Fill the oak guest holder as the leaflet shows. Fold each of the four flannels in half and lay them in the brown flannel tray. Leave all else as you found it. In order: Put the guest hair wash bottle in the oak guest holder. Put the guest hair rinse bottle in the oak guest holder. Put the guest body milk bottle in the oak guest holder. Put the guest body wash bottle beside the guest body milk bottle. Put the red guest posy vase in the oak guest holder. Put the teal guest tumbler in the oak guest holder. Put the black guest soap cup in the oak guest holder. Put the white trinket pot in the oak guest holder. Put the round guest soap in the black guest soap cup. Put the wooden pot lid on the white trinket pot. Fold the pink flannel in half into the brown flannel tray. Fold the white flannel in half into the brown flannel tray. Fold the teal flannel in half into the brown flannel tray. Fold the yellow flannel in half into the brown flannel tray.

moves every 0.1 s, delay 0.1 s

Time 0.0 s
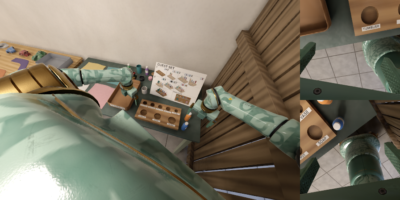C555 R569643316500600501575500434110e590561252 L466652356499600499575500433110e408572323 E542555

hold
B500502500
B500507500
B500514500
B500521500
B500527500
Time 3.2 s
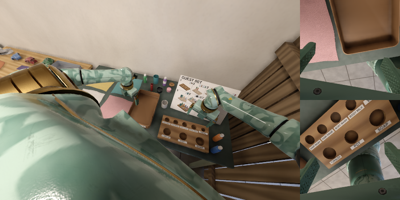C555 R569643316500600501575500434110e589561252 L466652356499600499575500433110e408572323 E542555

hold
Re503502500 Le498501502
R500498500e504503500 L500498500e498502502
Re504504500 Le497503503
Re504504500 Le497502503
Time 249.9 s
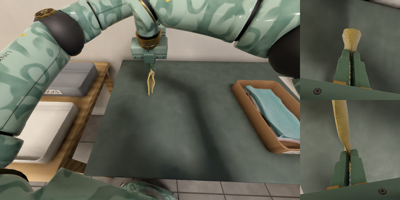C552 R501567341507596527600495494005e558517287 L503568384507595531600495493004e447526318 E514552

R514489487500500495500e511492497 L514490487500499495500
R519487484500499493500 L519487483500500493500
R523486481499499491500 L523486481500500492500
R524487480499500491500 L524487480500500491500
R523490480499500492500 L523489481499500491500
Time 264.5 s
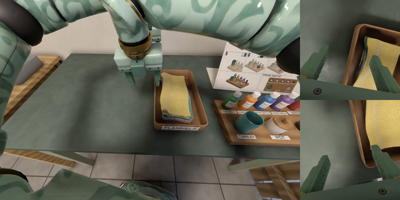C552 R496562315510598517599490497070e559516286 L497564359510597521599491496070e427519316 E514552

L500499499
hold
E498499
E482497
E452493
E418488
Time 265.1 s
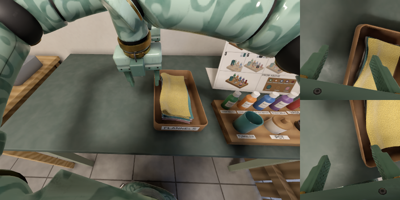C552 R494562315510598517600491498070e559516287 L495564359509597520600491498070e426519314 E513551

E392485
E382483
E390484
E416488
hold
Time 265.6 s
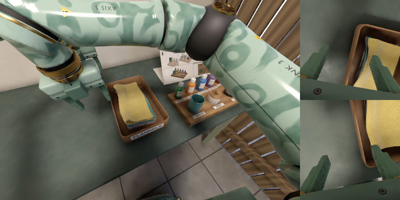C548 R453564301500598520588491547070e523518308 L432565339498597522588491547070e394520267 E484547

hold
hold
hold
hold
hold
hold
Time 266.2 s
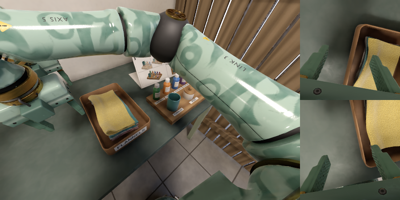C546 R441564291496598519578491561070e509518310 L415566326494597522578491561070e389521248 E474546

R499496499499500501504 L499496499500500500504
R498492498499500501514 L498493498499500501514
R496487498499500502500 L496488497499500502500
R494484496499500502512 L495483497498500502512
R493481496498500503500e497496496 L493480496498500502500
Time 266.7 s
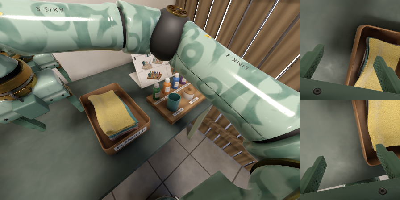C546 R440561291495598518579493561084e509517310 L414563325493598521579493561084e390519248 E474546

R493480495497500503510 L493479496498500503510
R493480496498500503500 L493480496498500503500
R493482497498500503504 L494482496498500503504
R495486497 L495486497
R497490497499500501500 L497490498499500502500
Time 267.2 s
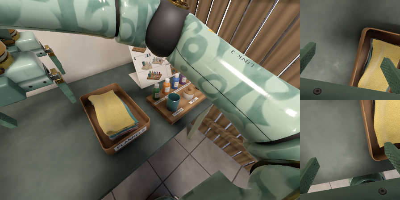C546 R436551289490598514579500562110e508514307 L409553323488598517579499561110e392513247 E474546

hold
L500498499
hold
hold
hold
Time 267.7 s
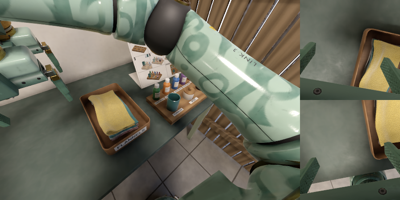C546 R436549289489599513579500562110e507513306 L409551323487598516579500561110e393511247 E474546

hold
hold
hold
hold
